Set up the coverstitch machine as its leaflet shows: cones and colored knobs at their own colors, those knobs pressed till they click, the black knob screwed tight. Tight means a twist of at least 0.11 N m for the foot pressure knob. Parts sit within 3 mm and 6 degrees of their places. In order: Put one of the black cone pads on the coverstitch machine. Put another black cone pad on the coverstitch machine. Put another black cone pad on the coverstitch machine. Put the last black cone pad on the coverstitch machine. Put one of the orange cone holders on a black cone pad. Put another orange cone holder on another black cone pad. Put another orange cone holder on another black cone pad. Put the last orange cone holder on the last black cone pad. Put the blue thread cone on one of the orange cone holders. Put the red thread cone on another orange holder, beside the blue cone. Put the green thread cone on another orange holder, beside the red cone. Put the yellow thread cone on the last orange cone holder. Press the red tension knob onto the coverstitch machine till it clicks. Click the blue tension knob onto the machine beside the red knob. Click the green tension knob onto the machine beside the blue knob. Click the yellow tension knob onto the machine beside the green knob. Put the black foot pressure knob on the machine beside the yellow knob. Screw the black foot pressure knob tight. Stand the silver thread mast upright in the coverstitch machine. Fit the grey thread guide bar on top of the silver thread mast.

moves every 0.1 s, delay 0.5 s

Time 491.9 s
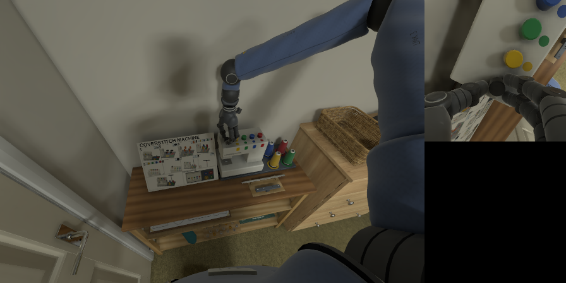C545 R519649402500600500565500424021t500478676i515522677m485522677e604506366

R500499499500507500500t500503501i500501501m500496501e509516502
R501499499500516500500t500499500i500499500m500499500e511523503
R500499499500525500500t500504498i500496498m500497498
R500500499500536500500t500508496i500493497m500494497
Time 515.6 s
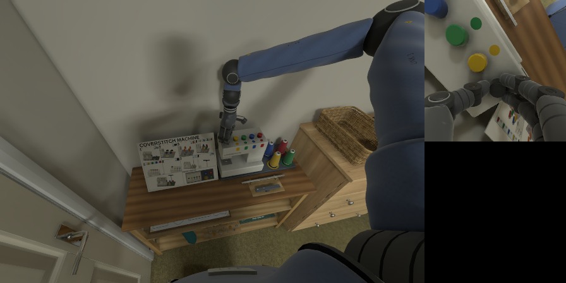C545 R520650402500600500446500416015t500481676i515516677m485521678e613522367

Ri500498500m500490497
hold
R498498499500500500500t500512495i500496499m500486495
R497498500500502500500t500513495i500495499m500485495
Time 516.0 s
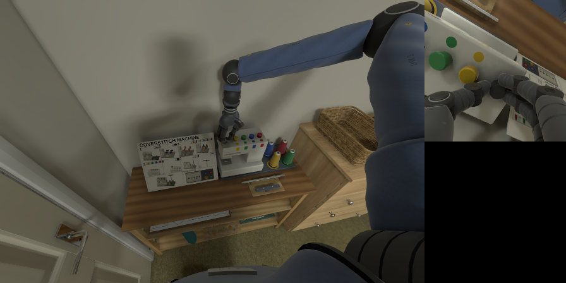C545 R521651402500600500428500430014t500482676i515515677m485522678e613522367

R495498500501505500500
R495497500501508500500
R496498500500509500500
R496498501
hold
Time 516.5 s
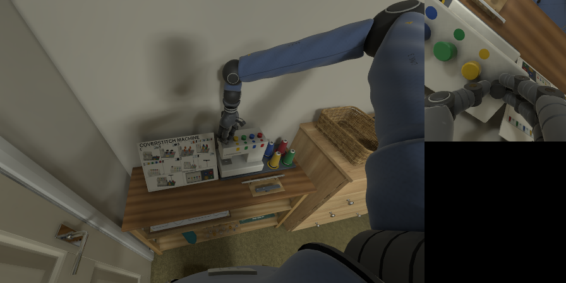C545 R521650402500600500430500428014t500482676i515515677m485522678e613522367

hold
R497498501501503500500
R497498501501506500500t500514494i500498499m500484494
R496498501501509501500
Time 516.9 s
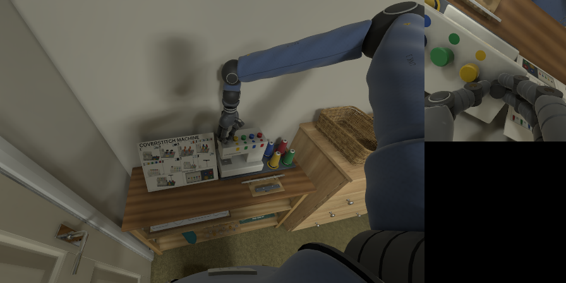C545 R520650402501600500423500437013t500482676i515514677m485521678e612523367

R496498501501510501500
R497497501501507500500
hold
hold
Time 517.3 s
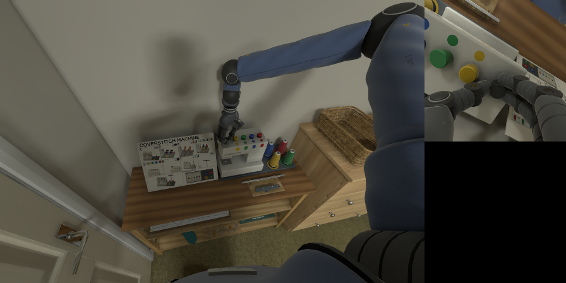C545 R520650402501600500420500440013t500482676i515513677m485521678e612523368

R499499499500500500500
hold
Ri500499500m500485495
hold
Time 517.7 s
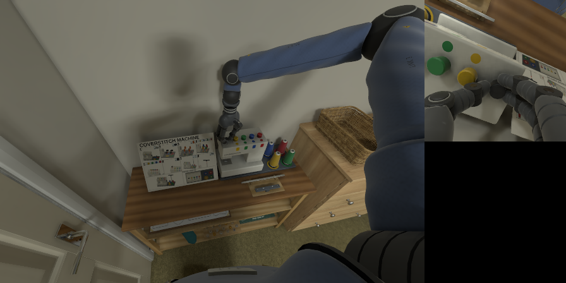C545 R520650402500600500414500449013t500482676i515513677m485522678e613524368

R499498498500500500500
hold
Ri500500499m500482494
hold
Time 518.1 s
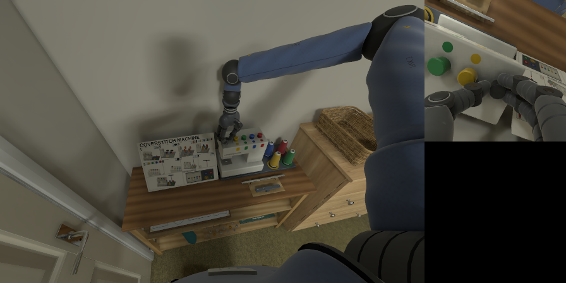C545 R521651401501600500414501448013t500482676i515513677m485522678e614524367

Rt500513495i500501500m500484494
Rt500506498i500500501m500492498
Rt500499500m500500501
Rt500498500i500502500m500502500
R499499499t500498500i500503500m500503500
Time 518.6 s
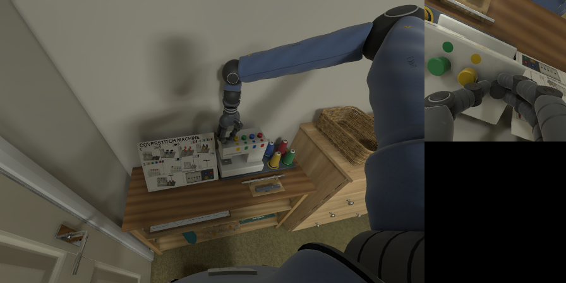C545 R521650401500600500415500448013t500482676i515513677m485522678e614524367

Rt500497500i500505500m500504500
Rt500497500m500503500
Rt500496500i500504500
R500499499i500502500m500502500
hold
Rt500496501m500502500
R499492499i500499500
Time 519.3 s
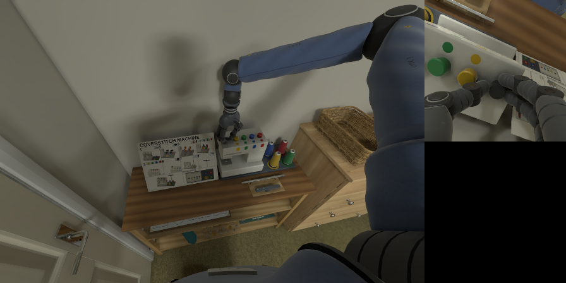C545 R521650401500600500414500448018t500479676i515515677m485525679e614524367

R498481501501501500500t500495501
R501471495501498500500m500498500
R508467483500493500500t500499500i500503500m500496499
R523479472500488500500t500501500i500505501m500496500e530490481
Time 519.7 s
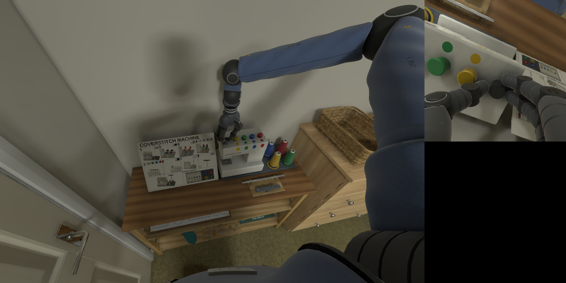C545 R521650401500600500414500448022t500479675i515519677m485527678e614524367

R539498466500483500500e544501475
R550514465500479500500e551512471
R553520467500477501500e553518467
R553523470500475501500i500501500e552520464
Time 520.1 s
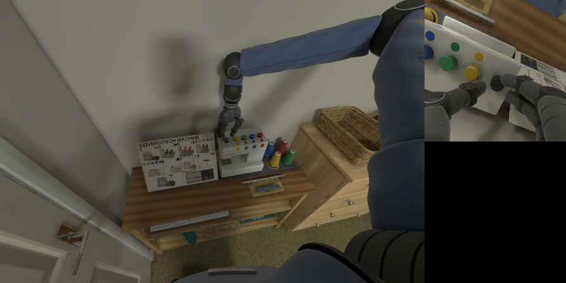C545 R521642400500600501415501447026t500474676i515518677m485527678e616521365

R554523473500474500500e552522461
R555525479501473500500e550524458
R557526486501473500500e548525455
R557528495500474500500e541525458
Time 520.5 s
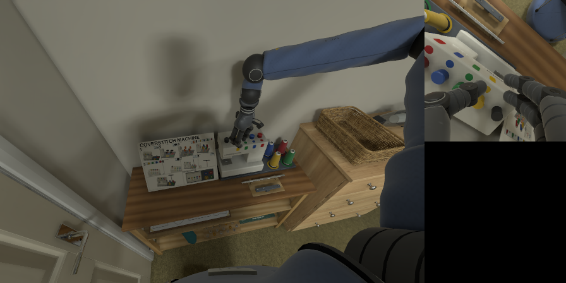C545 R539643387499600502433501426025t500475676i515523678m485524678e632520355

R557528504500475500500e535524461
R553530509500477500500e526521469
R547533511500479500500e517518478
R535533510501483500500e513520484
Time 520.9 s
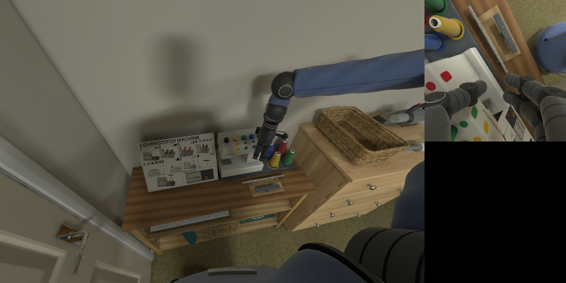C545 R565655377497600502471501404026t500475676i515523678m485524678e659531334

R525532507501488500500e508525490
R515529503501492500500e506524494
R507524501501494500500e501519499
R502516499
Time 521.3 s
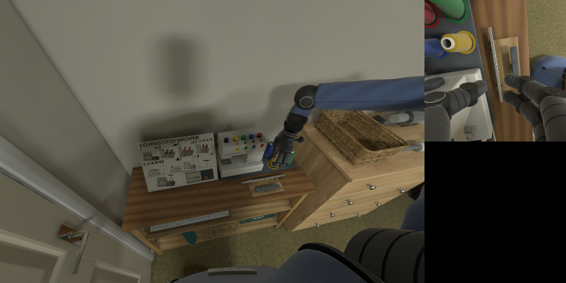C545 R588669380495600499505499400026t500475676i515523678m485524678e670540321

hold
hold
R499498499
hold
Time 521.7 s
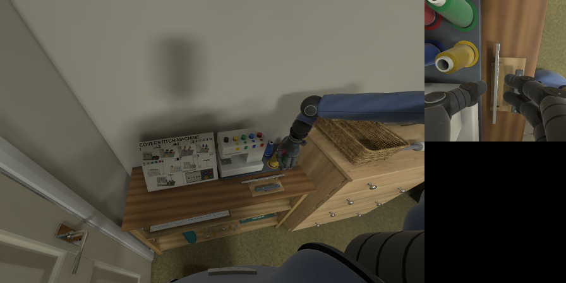C545 R595682382495600499519500402026t500475676i515523678m485524678e672548319

hold
R494504497m500499499e498508503
R489510496t500503499i500497499m500496499e497513506
R485516495t500502500i500498500m500497500e493512510
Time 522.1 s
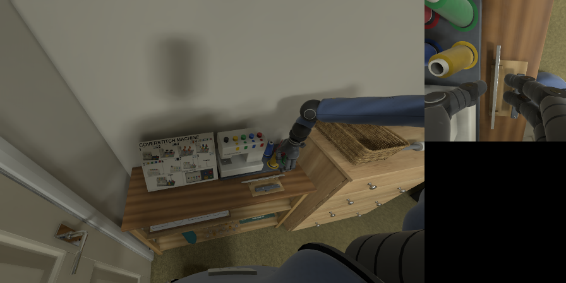C545 R596683382495600499520500402026t500475676i515523678m485524678e672549319

R483520494t500504499i500497499m500497499
R483525494t500500501i500499501m500500501
R485527495t500504499i500497499m500497499
R490528496t500499501i500501501m500501501
R495526497i500501500m500501500
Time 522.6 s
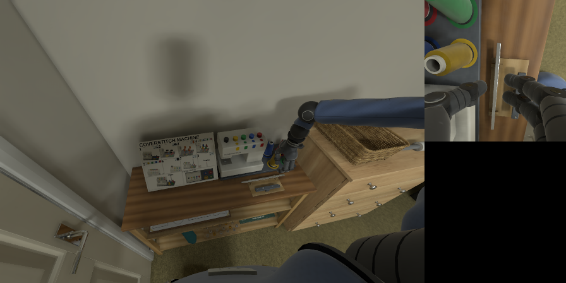C545 R594686382495600499520500402024t500476676i515523678m485523678e671551320

R498522498
R499518499
R500514499
R500511499e496504504
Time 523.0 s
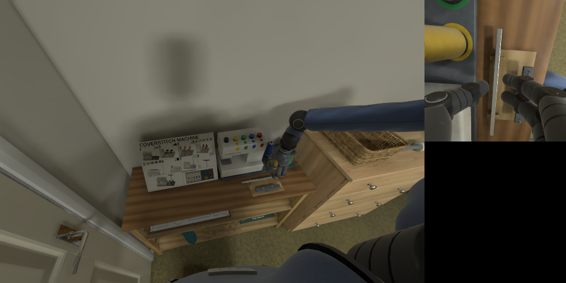C545 R587697380495600499520500402019t500479676i515520678m485520678e667556327

R499505499
hold
hold
hold
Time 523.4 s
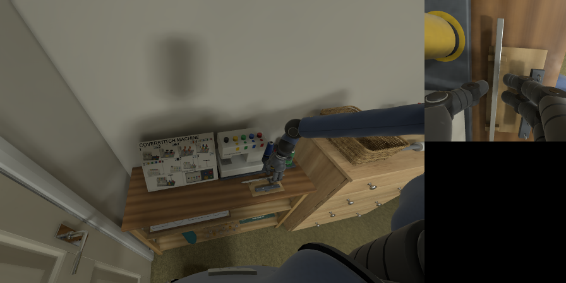C545 R586708379495600499520500402021t500478677i515521678m485521678e664561330

Rt500505500i500496500m500495500
R499499499
Rt500505500i500496500m500495500
Rt500505500i500496500m500495500
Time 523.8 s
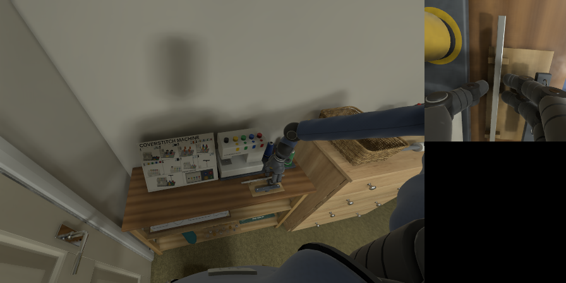C545 R586711379495600499520500402021t500478677i515521678m485521678e663562331

Rt500505500i500496500m500495500
Rt500505500i500496500m500495500
Rt500500499i500496500m500500499
Rt500508496i500495498m500494497
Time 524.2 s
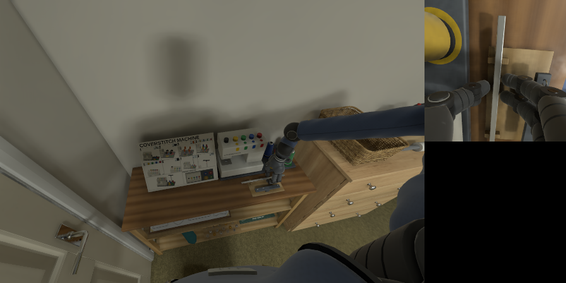C545 R586711379495600499520500402014t500481677i515519678m485518678e663562331

Rt500516493i500490496m500487495
Rt500522489i500486493m500483493
Rt500521490
Ri500485493m500483493
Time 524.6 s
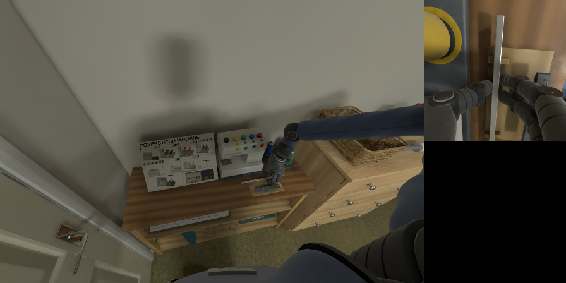C545 R586711379495600499520500402007t500485677i515515678m485515679e663562331

R500492499
R500482499501500500500
R499470498506500501500
R500460496515500503500
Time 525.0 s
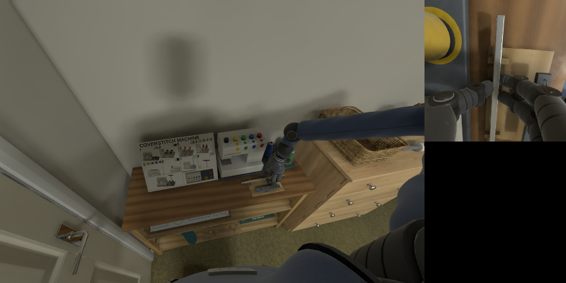C545 R586711379495600499520500402004t500487676i515514678m485514678e663562331

R501455495523500505500e539489439
R501457494526500505500
R499460496527500506500
R499464497526500506500
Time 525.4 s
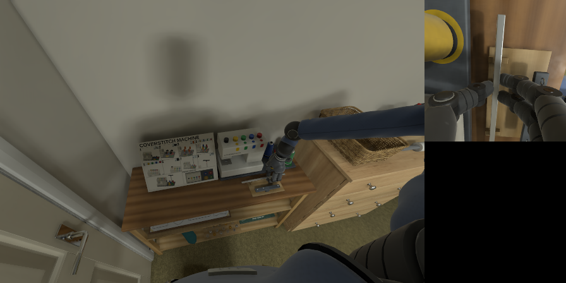C545 R586708379495600500520501402004t500487676i515514677m485514678e664560329

R500469497523502507500
R500474497521503507500
R500477497520504508500
R500477497519504508500e509503459
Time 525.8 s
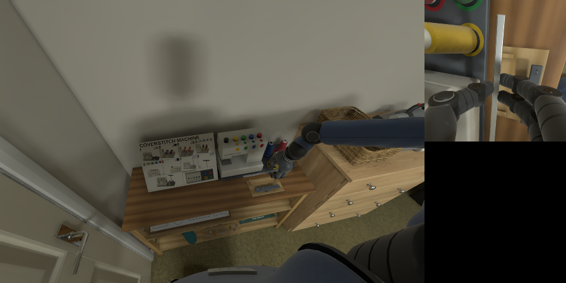C545 R586689379489594532519534408004t500487676i515514677m485514678e682557301

R501477498518504510500
R501477498518505512500
R502479498518507513500
R502479499518507514500
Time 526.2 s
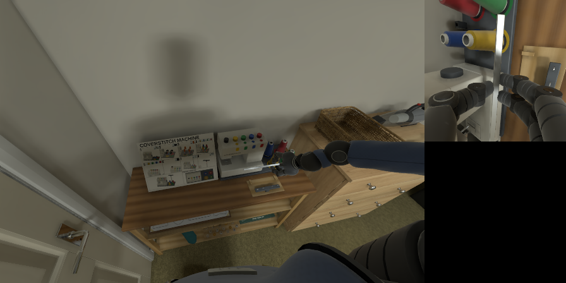C545 R586678379483580558514560421004t500487676i515514677m485514678e688558283

R502477500518507516500
R503473501519507519500
R504471502521507522500
R506466505521506526500
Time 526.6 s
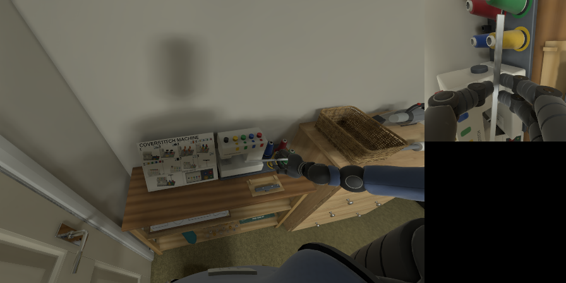C545 R586667379478558578497580440004t500487676i515514677m485514678e691558271

R509459509520506533500e485515545
R513455514515505538500e491509526
R517455521505503540500e503497488
R521459524497502539500
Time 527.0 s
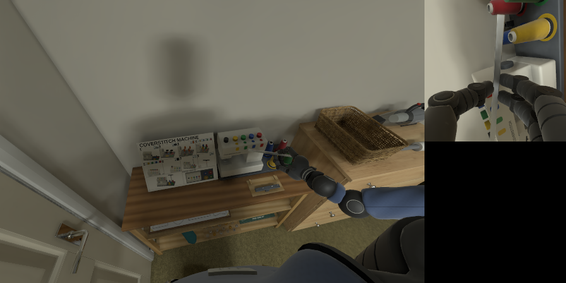C545 R587656381475531592470588462004t500487676i515514677m485514678e689561280

R524466527494501538500
R524472530493500537500
R522474532492499537500e507488478
R519471533492500538500
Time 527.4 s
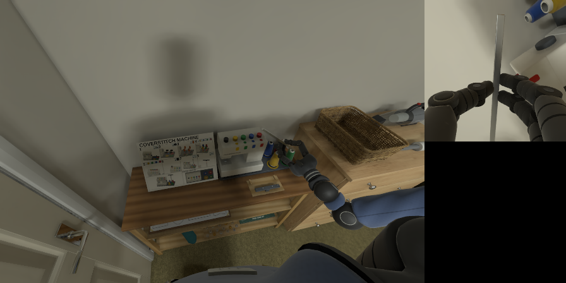C545 R591638386476498597429568483004t500487676i515514677m485514678e687563285

R514467532492500539500
R506463529492499539500
R500460526492499539500
R494458524491500540500
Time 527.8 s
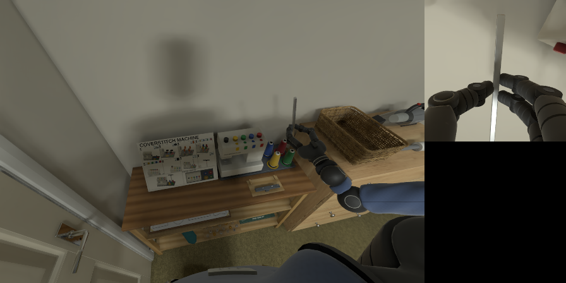C545 R600626397479495598405525481004t500487676i515514677m485514678e690559276

R488457522491500540500
R484457519491500539500
R482457517492499539500
R480462519492499539500
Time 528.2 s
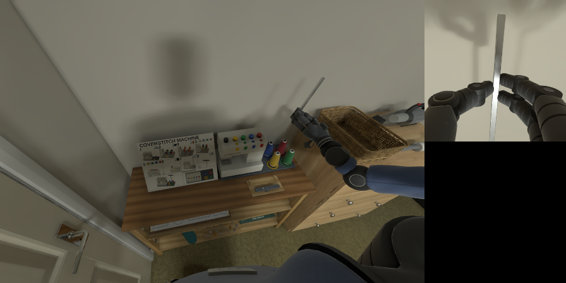C545 R607611412482494598410460481004t500487676i515514677m485514678e691555269

R478469523492500539500t500519491
R483492524492500540500
R492522523491499542500
R501545517491499543500
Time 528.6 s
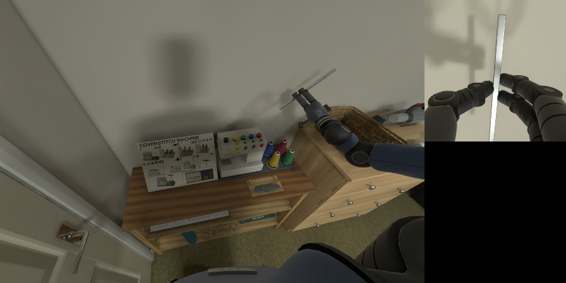C545 R602594422485497599448415489004t500487676i515514677m485514678e691554269

R507553511491500543500
R510556507492500543500
R510558506492500544500
R509560506491500543500
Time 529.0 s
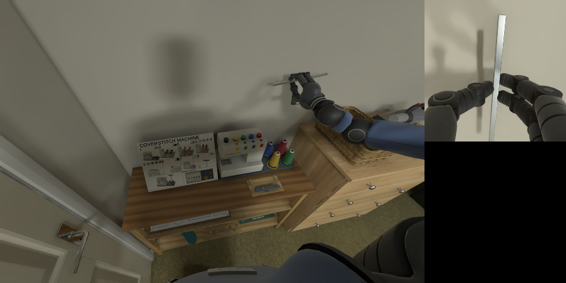C545 R595585431485500599497400499004t500487676i515514677m485513678e690555277

R509561506491500540500e490514527
R508559505492500536500
R506554504494501532500
R504549501494501526500
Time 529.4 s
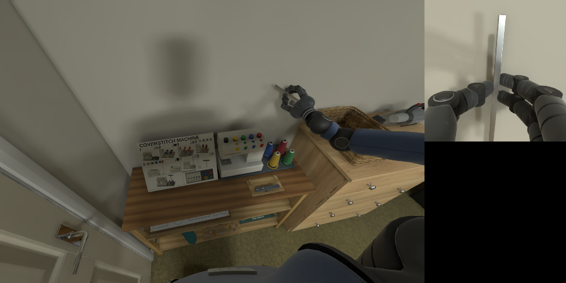C545 R598611437483503599564424513004t500487676i515514677m485513678e686560288

R502541500496500520500
R501532500498500513500
R500525499499501505500e490512517
R499514499
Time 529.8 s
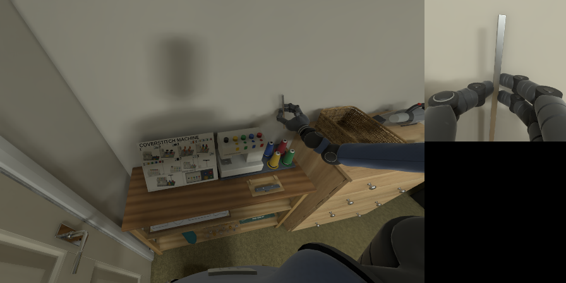C545 R602633440481505598593468520004t500487676i515514677m485513678e683564296

R498504499
hold
hold
hold
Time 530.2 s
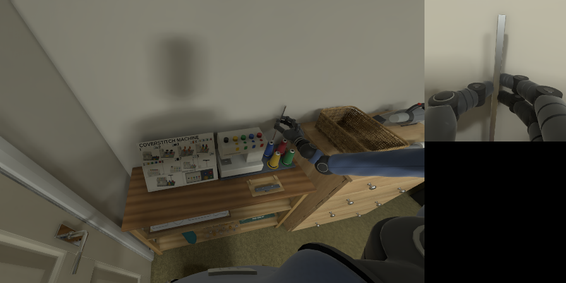C545 R603654441479505598598500521004t500487676i515514677m485513678e678573306

hold
hold
hold
R498499499499502500500
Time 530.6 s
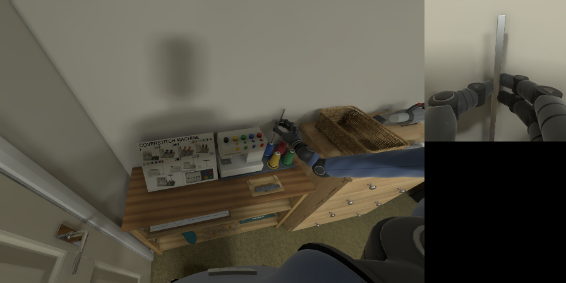C545 R603657441480505598598500520004t500487676i515514677m485513678e677573307

R498501499499504499500
R497502500499505498500
R497502500499504499500
R497501499500503500500
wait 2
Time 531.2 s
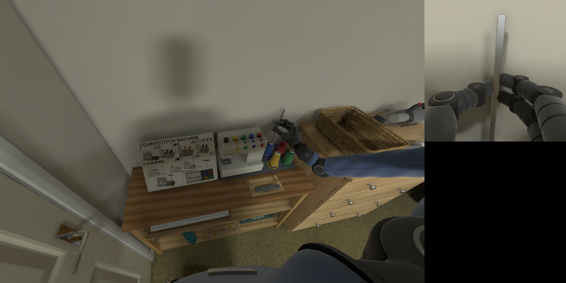C545 R603657441482506598598500518004t500487676i515514677m485513678e677573307

hold
hold
R499500499
R500503499
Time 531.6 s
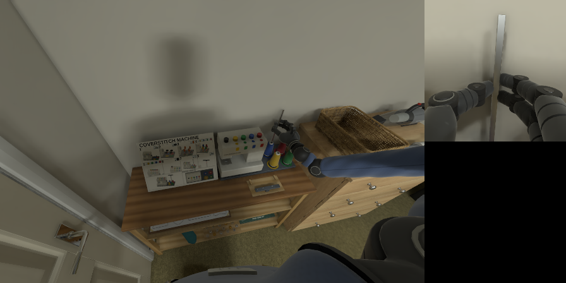C545 R603658441487507599599499513004t500487676i515514677m485513678e675575309

R500504499
R500503498
R499503498
R499503499
R499504499t500518492i500484493m500482492
R499504499
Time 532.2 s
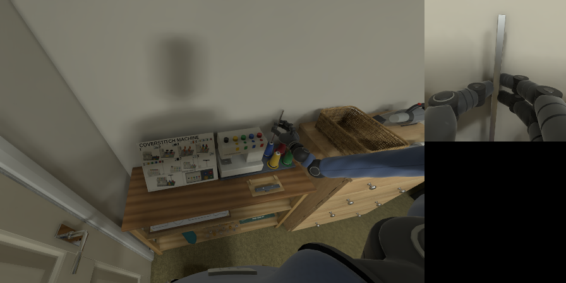C545 R603659441487507599599499513004t500487676i515514677m485513678e675576310

R499504498
R499503498
R499503499
R499503499
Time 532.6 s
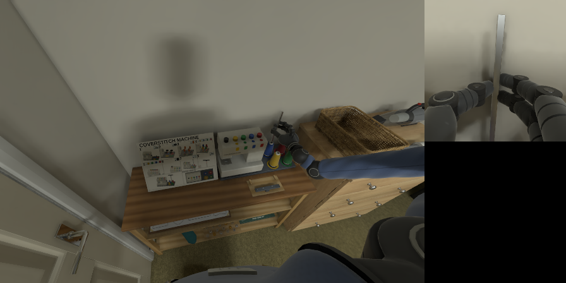C545 R603662441487507599599499513004t500487676i515514677m485513678e674577311

R499504499
R499504499
R499503499
R500503498
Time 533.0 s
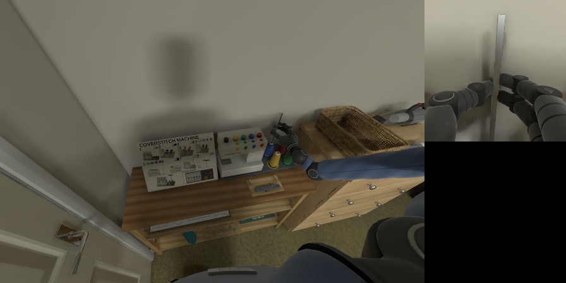C545 R603664441487507599599499513004t500487676i515514677m485513678e674578311

R500504498
R499504499
R498503499
R499503499
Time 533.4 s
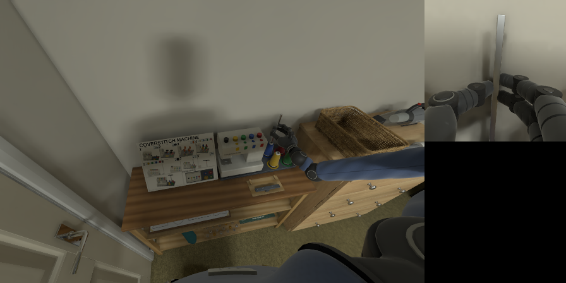C545 R603667441487507599599499513004t500487676i515514677m485513678e672580313

R499498499
hold
hold
hold
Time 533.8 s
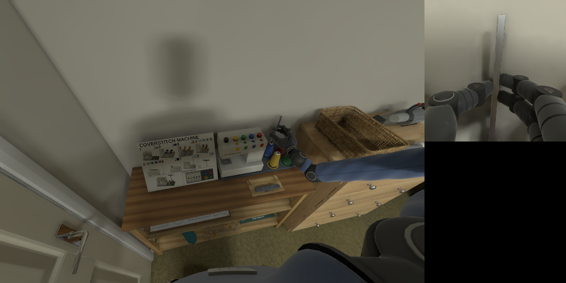C545 R603669441487507599599499513004t500487676i515514677m485513678e672581313

hold
hold
Rt500516493i500487494m500485493
Rt500507498i500494498m500494498
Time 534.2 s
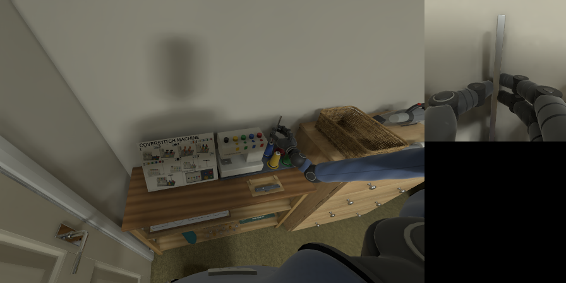C545 R603669441487507599599499513004t500487676i515514677m485513678e672581314

Rt500499500i500501500m500501500
Rt500498500i500502500m500502500
Rt500498500i500502500m500502500
hold
Ri500501500
hold
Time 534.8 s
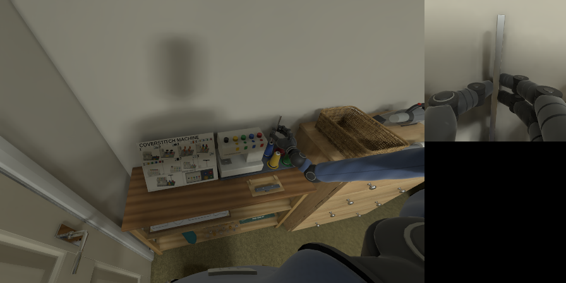C545 R603669441487507599599499513005t500486677i515514678m485514678e672581313

Rt500498500i500499500
Ri500499500m500501500
Ri500500501
Ri500501500
hold
R499498498t500498500i500502500m500502500
R500497490t500490500i500510500m500510500
